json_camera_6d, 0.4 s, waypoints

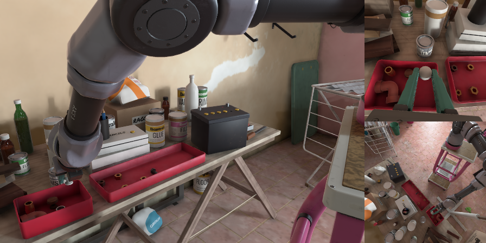R -318 155 768, -40 47 79, 83 -19 53, 27. Camera 502, 0 -94 -34
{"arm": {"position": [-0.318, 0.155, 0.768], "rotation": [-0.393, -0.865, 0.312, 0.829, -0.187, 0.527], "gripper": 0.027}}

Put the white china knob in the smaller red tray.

{"arm": {"position": [-0.319, 0.194, 0.786], "rotation": [-0.359, -0.871, 0.334, 0.860, -0.170, 0.481], "gripper": 0.017}}
